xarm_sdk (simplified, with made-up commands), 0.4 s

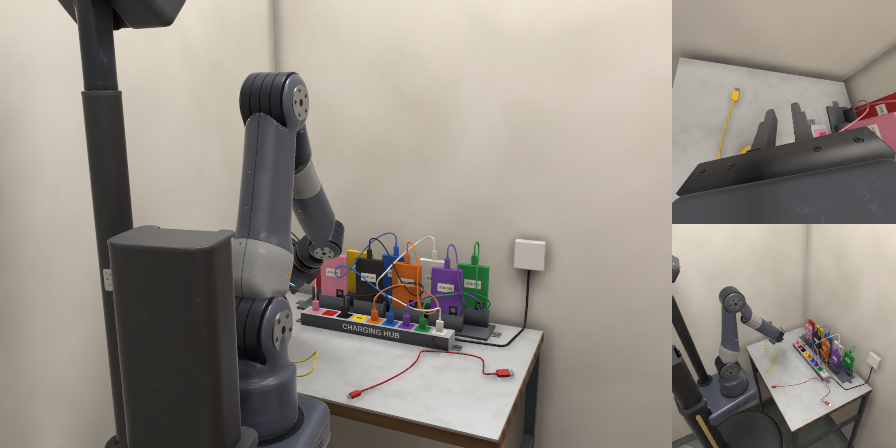R 450 105 143, 43 65 -63, 85 -4 53, 23. Base. Camera -804 -391 590, 94 27 -22, 27 -96 -1
arm.set_servo_cartesian([449.7, 104.6, 143.2, 139.7, -34.5, 112.7])
arm.set_gripper_position(179)
base.move(0.0, 0.0, 0.0)

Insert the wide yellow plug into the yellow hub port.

arm.set_servo_cartesian([404.1, 138.6, 115.2, 162.9, -44.6, 81.3])
base.move(-0.1, -0.1, 0.0)
